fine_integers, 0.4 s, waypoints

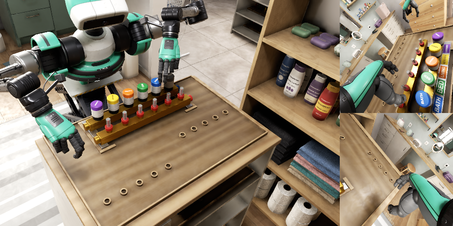R 581 -330 1022, 0 1 -100, 94 35 0, 55, tips 14 12 124, 24 81 125, 6 81 125, -10 40 66, -22 39 60. L 459 105 1061, 0 -1 -100, -78 63 -1, 70, tips 15 -4 124, 24 -90 125, 6 -90 125, -10 -40 65, -22 -39 59. Base. Camera 1216 -487 1707, -57 49 -66, 60 80 6
58090,-33015,102204,-17827,-25821,-72,5475,1449,1163,12375,2379,8145,12540,605,8131,12523,-1024,3993,6595,-2173,3863,5991,45897,10521,106109,13463,-28341,148,7049,1491,-410,12417,2416,-8951,12505,614,-8967,12524,-993,-4040,6464,-2153,-3903,5903,0,0,0

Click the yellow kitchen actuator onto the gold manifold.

58091,-33025,102173,-17828,-25820,-63,5457,1456,1128,12390,2374,8126,12538,612,8198,12514,-1030,3991,6583,-2144,3858,5997,48521,19221,107097,13475,-28347,63,7065,1497,-424,12356,2421,-8946,12504,619,-8958,12528,-995,-4048,6546,-2145,-3910,5958,1,-6,-1
